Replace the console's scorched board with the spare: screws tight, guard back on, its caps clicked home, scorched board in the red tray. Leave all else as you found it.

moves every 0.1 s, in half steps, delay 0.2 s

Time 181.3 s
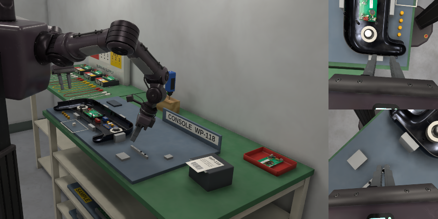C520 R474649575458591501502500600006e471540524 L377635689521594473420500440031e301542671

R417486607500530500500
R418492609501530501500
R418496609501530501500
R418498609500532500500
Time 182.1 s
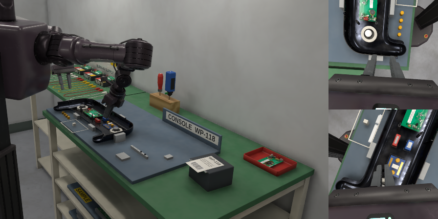C520 R438645624463591519546500589006e482556540 L377635690521594473420500440031e301542671

R418498609501532501500
R419498607501532499500
R418498603500530500500
R424502595500526500500
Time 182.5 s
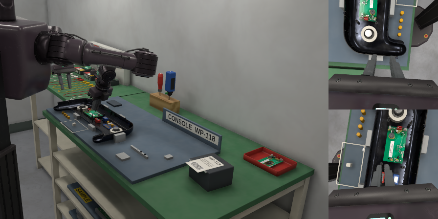C520 R421645649468591527565500576006e486569566 L377635690521594473420500440031e301542671

R438510580501522499500
R460522548501514499500
R481534520500508500500
R494532505
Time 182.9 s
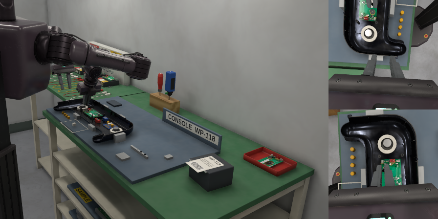C520 R406647669474591533578500563006e478579593 L377635690521594472420500440031e301542671

R499524499
R500512497
hold
hold
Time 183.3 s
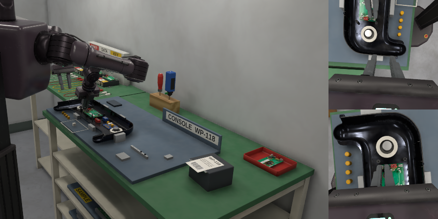C520 R404654670475591533579500561006e476582596 L377635690521594473420500440031e301542671

hold
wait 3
R499504496e500496503
R497508494
hold
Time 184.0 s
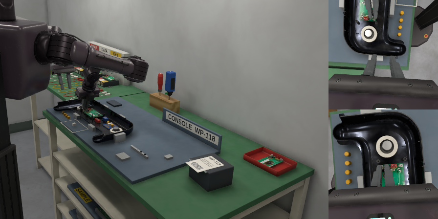C520 R405654670474591533579500561006e476583596 L377635690521594473420500440031e301542671

hold
hold
R499504499
R499510499
hold
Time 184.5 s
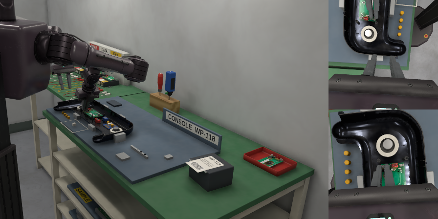C520 R404655670474591533579500561006e476582596 L377635690521594473420500440031e301542671

hold
hold
R499502499500500500510
R499502499500500500507
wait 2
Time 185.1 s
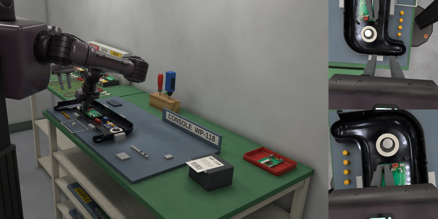C520 R404656670474591534579500561006e476583596 L377635690521594473420500440031e301542671

hold
hold
R499492499
R497480497
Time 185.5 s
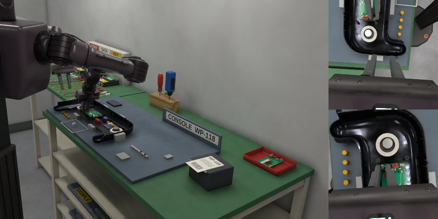C520 R405657670474591533579500561013e476583596 L377635690521594472420500440031e301542671

R502464493500498500500
R508446488500496500500
R525448463501490499500
R551472426500482500500
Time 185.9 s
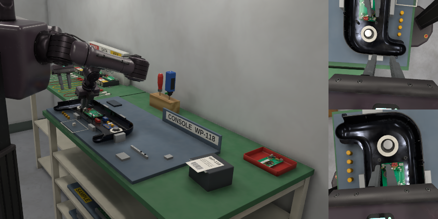C520 R405651669474591533579500562013e476581596 L377635690521594473420500440031e301542671

R570488402500476500500
R576496391500472500500
R578500390500472500500
R576500391500472500500
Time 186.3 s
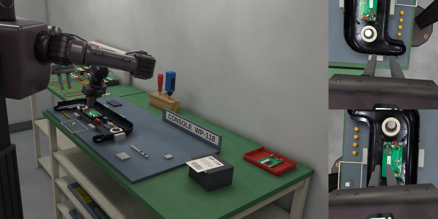C520 R417645652470591529569499573013e484574579 L377635690521594472420500440031e301542671

R576500391500472500500
R578500393500472500500
R576498391497472500500e470450408
R576498391499472499500
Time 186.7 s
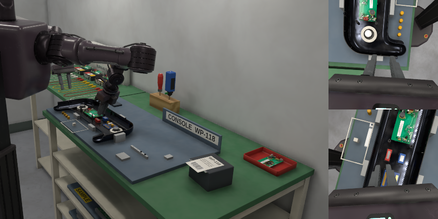C520 R435645628464591522551499586013e484561549 L377635690521594472420500440031e301542671

R578500393500472500500
R578500390500472500500
R578502390499472499500
R578506393499470499500
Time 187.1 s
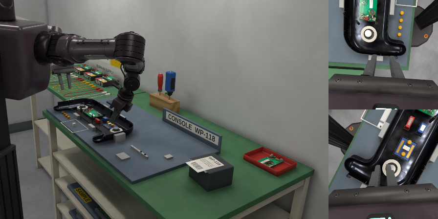C520 R453645604460590514532500595013e476549529 L377635689521594473420500440031e301542671

R576510394500470500500e488478492
R578514393500472500500e493482498
R572516398499474499500
R561516410499476499500
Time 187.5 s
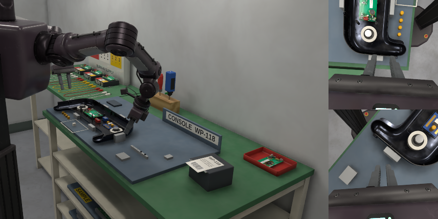C520 R470647580458590505511500599013e470541523 L377635690521594472420500440031e301542671

R545522434499482499500
R524530464500490500500
R508532485
R500526494500498497500
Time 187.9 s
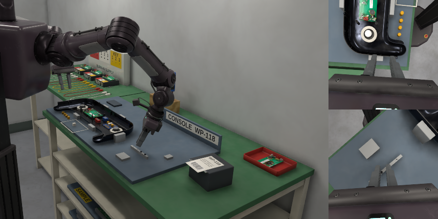C520 R483652563457590498496500600013e470538525 L377635689521594473420500440031e301542671

R499516499
hold
hold
hold
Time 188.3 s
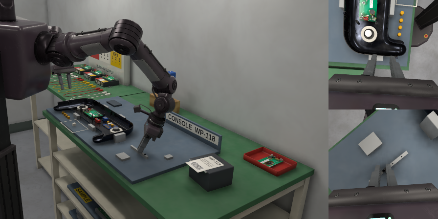C520 R484657562458591498494500600013e473540527 L377635690521594473420500440031e301542671

R497498500500500500487
hold
hold
hold
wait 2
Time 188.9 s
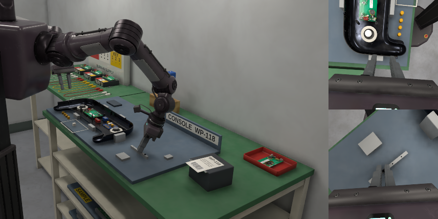C520 R484657562458591498494500600006e473540527 L377635690521594473420500440031e301542671

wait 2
R499488499
R496476501
R484468518500504500500
R469464543500508500500
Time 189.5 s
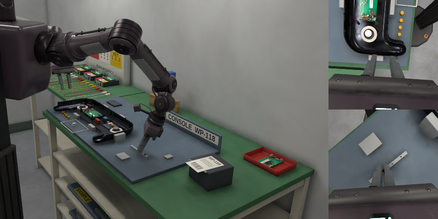C520 R484655562458591498494500600006e472539527 L377635690521594473420500440031e301542671

R451468573500512500500
R437474597500516500500e507526496
R429478606500518500500
R428482608501518501500
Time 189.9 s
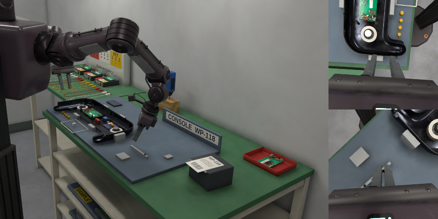C520 R476649574458591500502500600006e471538525 L377635689521594473420500440031e301542671

R429488606501518501500
R428492608500520500500
R428496608500520500500
R428498608503518500500
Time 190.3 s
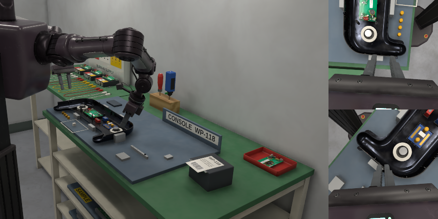C520 R460645599458591506515500599006e475546528 L377635690521594472420500440031e301542671

R428498608503518500500
R428498608500520500500
R429498609500520500500
R428498608500518500500
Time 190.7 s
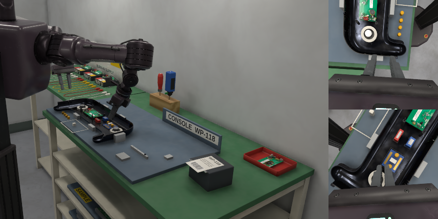C520 R445645623460591513529500596006e483557542 L377635690521594473420500440031e301542671

R428498608500518500500
R428498608501520499500e493546616
R429498606501520499500
R432498604501518499500
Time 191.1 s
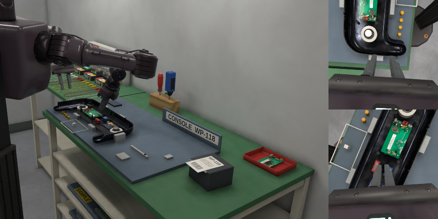C520 R429645648462591518543500590006e486570566 L377635690521594473420500440031e301542671

R437504591500516500500
R449512574500512500500
R469524543501508499500
R487532518
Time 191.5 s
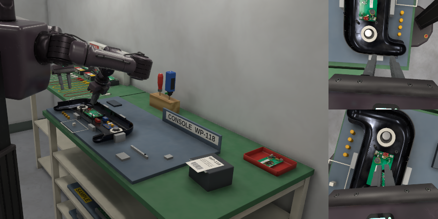C520 R415646670465591522554501584006e480578590 L377635690521594473420500440031e301542671

R496532501
R500522497501500501500
R500510497
hold
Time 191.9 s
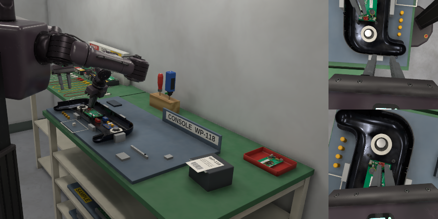C520 R412653675466591524556500583006e476582596 L377635690521594473420500440031e300542671

R499500499
hold
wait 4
R497502497
R497504497
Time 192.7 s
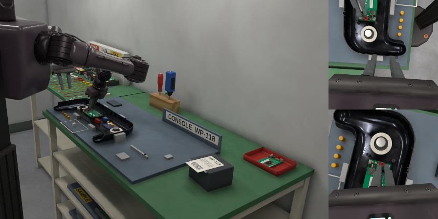C520 R412654675465591524556500583006e476583596 L377635690521594473420500440031e301542671

R499504496
hold
R499498499
hold
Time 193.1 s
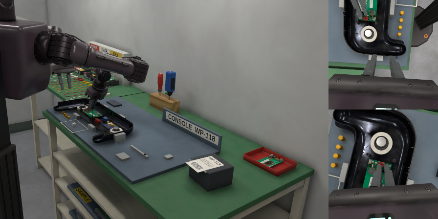C520 R412655674465591524556500583006e476583596 L377635690521594472420500440031e301542671

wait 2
R499504499
R499510499
hold
R499502499
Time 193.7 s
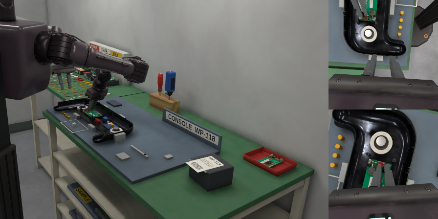C520 R412656674465591524556500583006e476583596 L377635690521594473420500440031e301542671

hold
hold
R499502499500500500510
R499502499500500500507
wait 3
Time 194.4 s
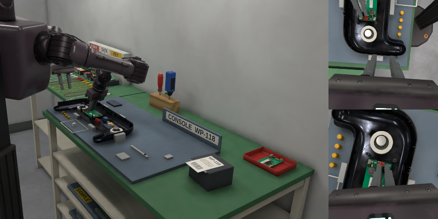C520 R412656674465590524557500582008e476583595 L377635690521594473420500440031e301542671

hold
R497492497
R497482497
R500466494
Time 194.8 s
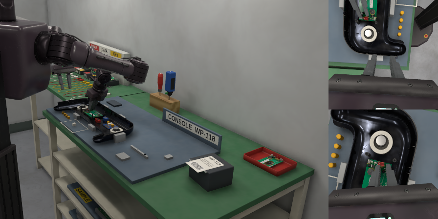C520 R412656674465591524556500583013e476584595 L377635690521594472420500440031e301542671

R505448490500498500500
R520450465500494500500
R542470428499490499500
R559486405500486500500e536466409
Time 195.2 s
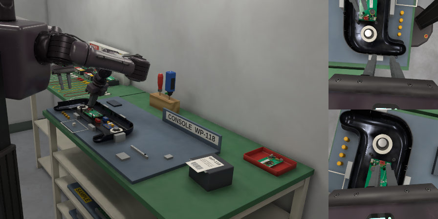C520 R413648673465590524555500583013e477581595 L377635690521594472420500440031e301542671

R565494394500482500500e532460394
R568498391500482500500e521458393
R566500392499482501500
R566500392499482501500
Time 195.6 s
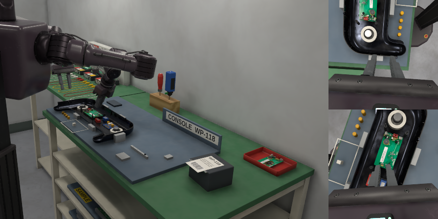C520 R427645651463591520546499589013e484573575 L377635689521594473420500440031e301542671

R566500392499482499500
R566498392500484500500
R566498392500484500500
R567500389499482499500
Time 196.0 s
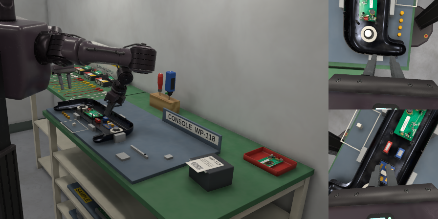C520 R442645628460591514533500594013e485562550 L377635690521594472420500440031e301542671

R566500392499482499500
R566500392500482500500e467462446
R566502392500482500500
R568504394500482500500
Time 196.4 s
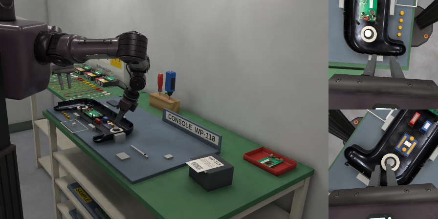C520 R458645603459591509521500598013e478549532 L377635689521594473420500440031e301542671

R568508391499482499500
R566512392499482499500
R565514394500482500500
R562514402500484500500
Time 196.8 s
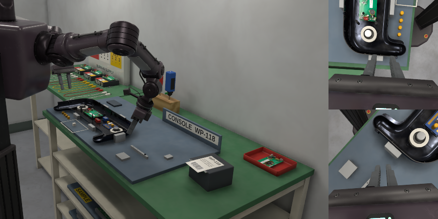C520 R473647579458591503507500600013e471540524 L377635690521594473420500440031e301542671

R553514416499486499500e505498509
R535518440499490499500
R517528468
R506530486500498500500
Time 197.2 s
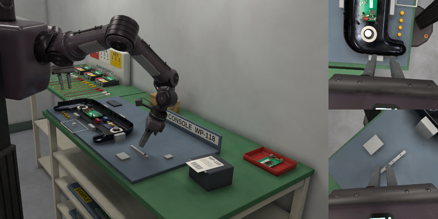C520 R487650559458591499496500600013e470537525 L377635690521594473420500440031e301542671

R500524494
R497516500
hold
hold
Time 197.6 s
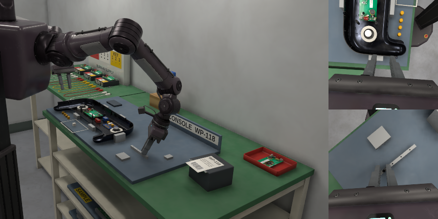C520 R488656556457590498494500600013e472539527 L377635690521594473420500440031e301542671

hold
R497498500499500499487
hold
hold
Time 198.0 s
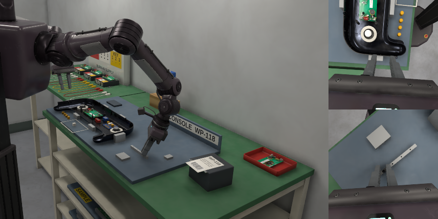C520 R488657556458591498494500600013e473539527 L377635690521594473420500440031e301542671

hold
hold
hold
hold
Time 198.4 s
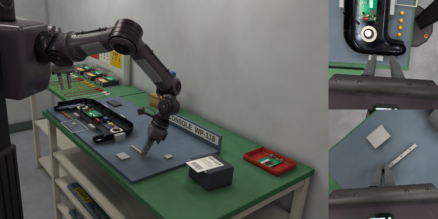C520 R488657556458591497494501600006e473539527 L377635690521594473420500440031e301542671

hold
R499488499
R496476501
R482468519501506499500
R466466543501512499500
R445470570501520501500
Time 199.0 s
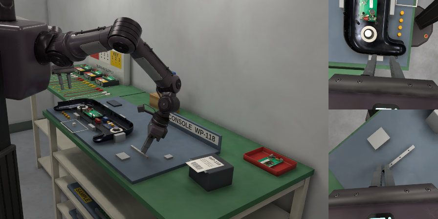C520 R488654557458591498495500600006e472538527 L377635690521594473420500440031e301542671

R430476595501528501500
R425480605500530500500
R424482606500530500500e507532496
R421486606501530501500e514538503
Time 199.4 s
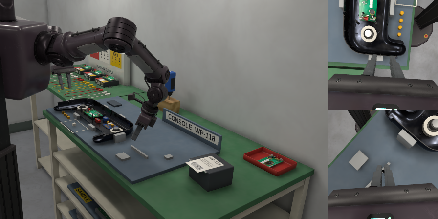C520 R475648575459591505512500599006e469537522 L377635690521594473420500440031e301542671

R421490606501530501500
R424494606500532500500
R424496606500532500500
R424498606500532500500
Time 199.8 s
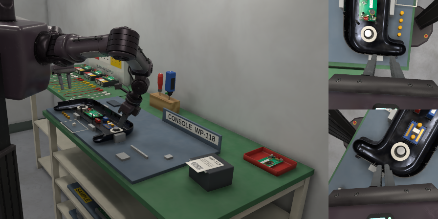C520 R458646599461591514535500594006e471544523 L377635689521594473420500440031e301543671

R424498606500532500500
R424498606503530500500
R422498605503530500500
R422498605500532500500
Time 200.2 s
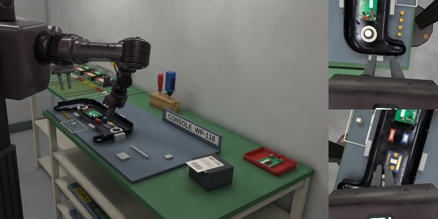C520 R441645623465591523556500583006e480554536 L377635690521594473420500440031e301542671

R425500602500532500500
R434504591500526500500e502544620
R446510572500522500500e492532603
R466522543501514499500e491528563
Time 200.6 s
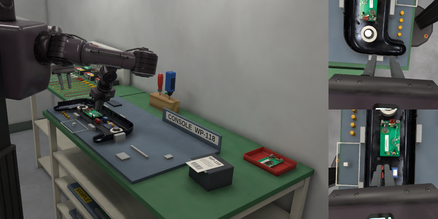C520 R425646647471591531574500568006e486568561 L377635690521594473420500440031e301542671

R484534515500506500500
R494530503
R499522499
R499512499
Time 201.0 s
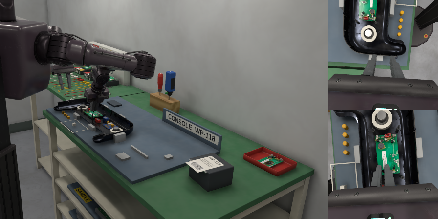C520 R419652655474591533579500561006e484574576 L377635690521594473420500440031e301542671

hold
hold
hold
hold
